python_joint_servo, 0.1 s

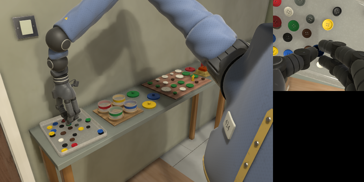R joints -37 133 19 115 -52 19 1, 670 -463 82, 1 0 -100, -79 61 -1, 0, tips 0 -12 177, 15 9 178, -15 11 179. Torso joints 554. Base. Camera 387 376 612, -2 -90 -44, -100 4 -3
arm.servo_j([-0.652, 2.329, 0.336, 2.001, -0.913, 0.328, 0.017])
arm.gripper.move(0.000)
arm.move_thumb(0.000, -0.012, 0.177)
arm.move_index(0.015, 0.009, 0.178)
arm.move_middle(-0.015, 0.011, 0.179)
torso.move(0.554)
base.move(0.000, 0.000, 0.000)

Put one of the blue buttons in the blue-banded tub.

arm.servo_j([-0.561, 2.276, 0.288, 2.088, -0.947, 0.308, 0.011])
arm.move_thumb(0.000, -0.007, 0.174)
arm.move_index(0.015, 0.006, 0.177)
arm.move_middle(-0.015, 0.006, 0.177)
